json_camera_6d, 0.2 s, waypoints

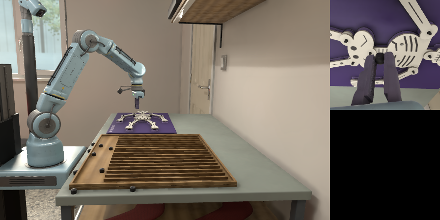R -159 -21 1406, -2 98 17, -34 -17 93, 13. Base. Camera 1173, 2 -98 -18
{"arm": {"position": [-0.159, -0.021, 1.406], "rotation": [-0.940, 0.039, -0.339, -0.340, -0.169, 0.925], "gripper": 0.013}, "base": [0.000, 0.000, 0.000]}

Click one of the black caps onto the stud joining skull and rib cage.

{"arm": {"position": [-0.144, -0.028, 1.466], "rotation": [-0.940, 0.042, -0.338, -0.340, -0.172, 0.924], "gripper": 0.000}, "base": [0.000, 0.000, 0.000]}
